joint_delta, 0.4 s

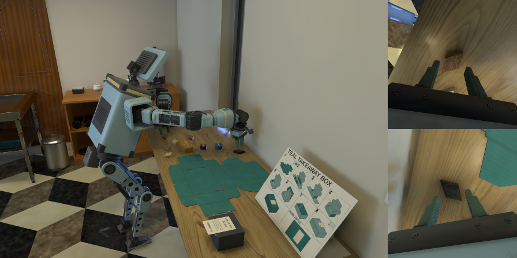R joints 117 57 -94 51 -88 88 -118, 572 -574 47, 0 0 -100, -93 -37 0, 52. L joints 110 -12 -88 106 85 -96 37, 261 -131 49, 1 1 -100, 99 15 1, 52. Torso joints 412. Base. Camera -517 -1827 880, 47 79 -40, 86 -51 0

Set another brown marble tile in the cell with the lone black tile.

R500501500501500500500500 L481502472498475518489500
